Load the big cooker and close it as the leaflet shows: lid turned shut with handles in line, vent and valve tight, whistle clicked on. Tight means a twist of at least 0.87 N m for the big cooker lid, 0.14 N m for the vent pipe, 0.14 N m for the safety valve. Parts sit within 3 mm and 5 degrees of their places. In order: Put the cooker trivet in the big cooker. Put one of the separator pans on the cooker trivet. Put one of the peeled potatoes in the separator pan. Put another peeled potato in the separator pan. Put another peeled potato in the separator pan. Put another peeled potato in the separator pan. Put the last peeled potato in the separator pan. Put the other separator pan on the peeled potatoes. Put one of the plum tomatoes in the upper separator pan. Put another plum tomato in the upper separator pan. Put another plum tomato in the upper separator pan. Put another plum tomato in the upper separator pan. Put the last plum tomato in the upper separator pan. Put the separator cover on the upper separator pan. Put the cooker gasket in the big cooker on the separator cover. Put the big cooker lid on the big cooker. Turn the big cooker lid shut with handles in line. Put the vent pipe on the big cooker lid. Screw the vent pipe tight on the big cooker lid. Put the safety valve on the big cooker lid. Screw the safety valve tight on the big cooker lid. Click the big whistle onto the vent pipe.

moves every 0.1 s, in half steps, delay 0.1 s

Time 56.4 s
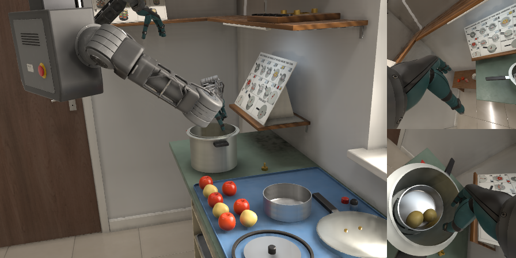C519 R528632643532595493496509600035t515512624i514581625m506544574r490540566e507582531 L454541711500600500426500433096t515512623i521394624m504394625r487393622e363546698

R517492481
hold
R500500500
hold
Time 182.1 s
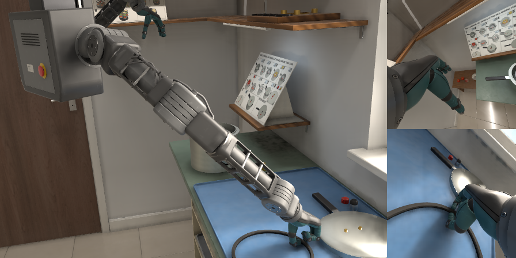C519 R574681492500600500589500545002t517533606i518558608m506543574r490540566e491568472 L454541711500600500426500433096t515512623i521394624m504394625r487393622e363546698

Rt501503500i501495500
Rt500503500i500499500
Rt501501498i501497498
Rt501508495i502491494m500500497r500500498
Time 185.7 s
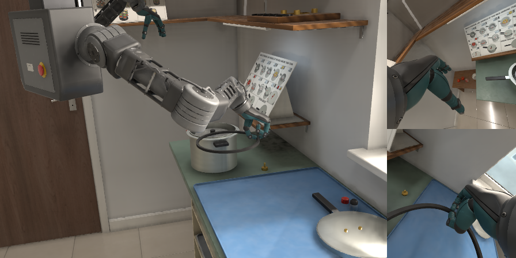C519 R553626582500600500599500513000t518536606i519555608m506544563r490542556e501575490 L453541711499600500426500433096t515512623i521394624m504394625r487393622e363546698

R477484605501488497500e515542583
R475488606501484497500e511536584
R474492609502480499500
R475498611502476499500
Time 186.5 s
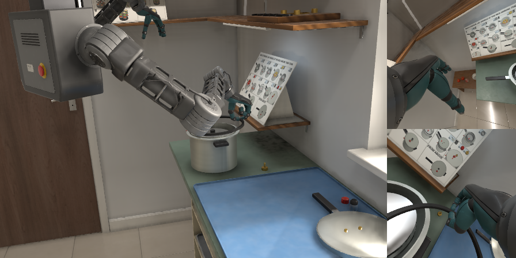C519 R543623626503600502592496540000t518536606i519555608m506544563r490542556e503586522 L454541712499600500426500433096t515512623i521394624m504394625r487393622e363547698

R475498611501474497500e499494583
R475500611502474496500e496488583
R476500608503474498500
R478500600502476499500
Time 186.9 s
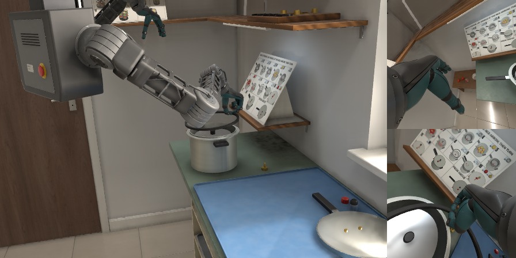C519 R537623653505600504581494559000t518536606i519555608m506544563r490542556e502585546 L454541711499600500426500433096t515512623i521394624m504394625r487393622e363547698

R483498579502480499500
R487498551502488499500
R494500522502494499500
hold
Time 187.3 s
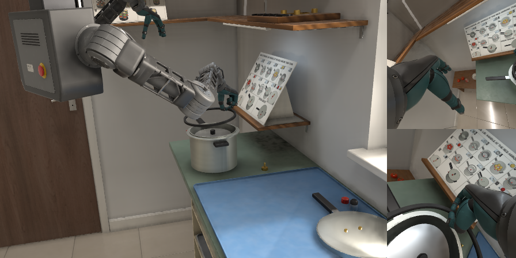C519 R534623665505600505574493567000t518536606i519555608m506544563r490542556e500583555 L453541712499600500426500433096t515512623i521394624m504394625r487393622e363547698

hold
hold
hold
R505518502505500497500
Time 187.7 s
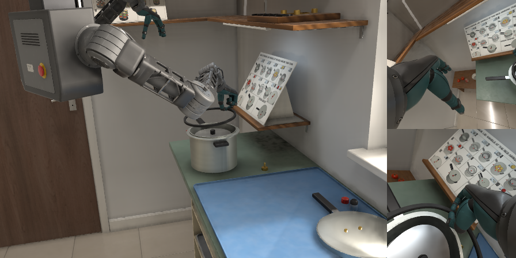C519 R534623665505600505574493567000t518536606i519555608m506544563r490542556e500583555 L453541711500600500426500433096t515512623i521394624m504394625r487393622e363547698

R507534505509500492500
R505542502508500493500
R504536502505500497500
R506528506
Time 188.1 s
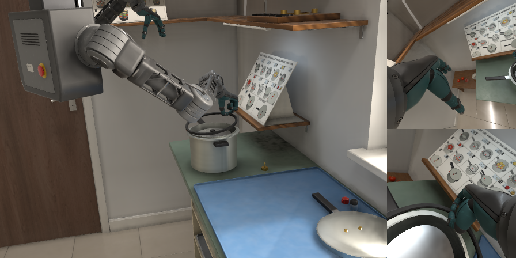C519 R536631666509599510573486567000t518536606i519554608m506544563r490542556e498586554 L453541711499600500426500433096t515512623i521394624m504394625r487393622e363547698

R508522507498500501500
R507524505496500505500
R506526506493500508500
R505528504492500509500
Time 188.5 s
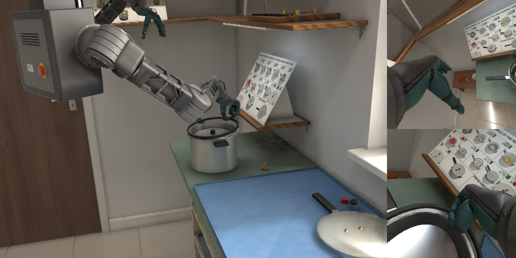C519 R537636667506600508574490567000t518536606i519555608m506544563r490542556e496586557 L454541711499600500426500433096t515512623i521394624m504394625r487393622e363547698

R504526502493500508500
R503516501496500505500
hold
hold
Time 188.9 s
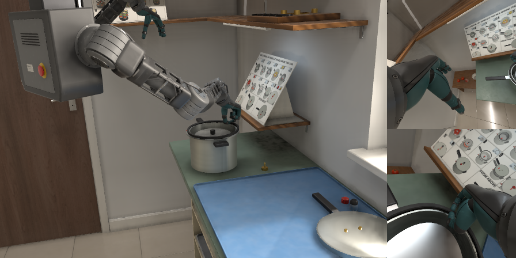C519 R537640667502600504574496567000t518536606i519554608m506544563r490542556e495585560 L453541711500600500426500433096t515512623i521394624m504394625r487393622e363547698

R500502500
R499502498
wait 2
R497502499
hold
R496502500
hold
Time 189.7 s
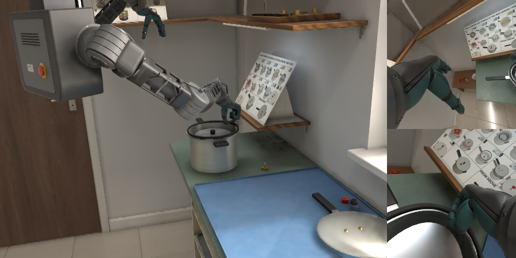C519 R537640667502600504574495567000t518536606i519554608m506544563r490542556e495585560 L454541712500600500426500433096t515512623i521394624m504394625r487393622e363547698

R497502499
hold
Rt501513493i503488493r500501500
Rt500505498i501496498
Rt500499500i500501500r500499500
Rt500496500i500503500r500499500
Rt500494500i499505500
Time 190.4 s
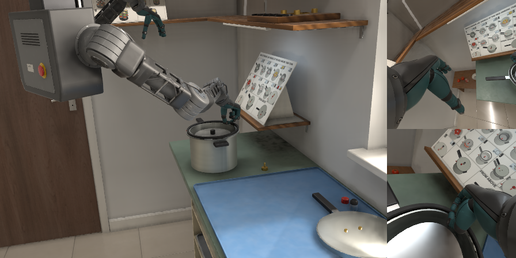C519 R537640667502600504574496567000t518536606i519556608m506544563r490542556e495585560 L454541712500600500426500433096t515512623i521394624m504394625r487393622e363547698

R500502500t500491502i499509499m500499505r500499504
Rt500491503m500500506r500498506
Rt500493502i500504500m500500506r500499507
Rt500499500m500500506r500500506
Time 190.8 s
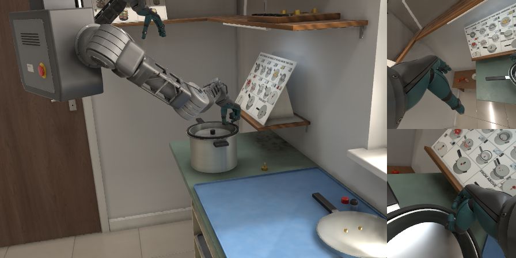C519 R537640667502600504574496567011t518528607i518564607m506544567r490541560e495585560 L454541712500600500426500433096t515512623i521394624m504394625r487393622e363547698

Rt500504499r500500504
Rm500500503
Rm500500502
hold
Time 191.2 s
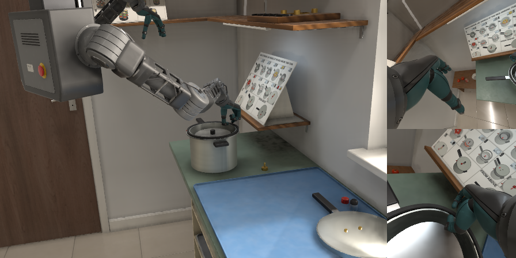C519 R537640667502600504574496567011t518528607i518565608m506544573r490540566e495585560 L454541712500600500426500433096t515512623i521394624m504394625r487393622e363547698

R500496500t500499500i500501500
R502476496500502500500
R507458487501504502500e520490482
R519458460505512502500
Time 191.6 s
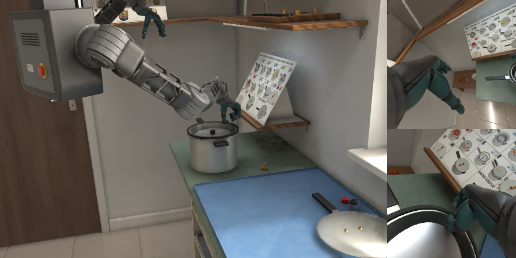C519 R537635666502600504575496566011t518528607i518566608m506544574r490540566e497584558 L453541712500600500426500433096t515512623i521394624m504394625r487393622e363547698

R531470429510520501500
R538482409510524501500
R544488404510526501500
R546498403513526502500
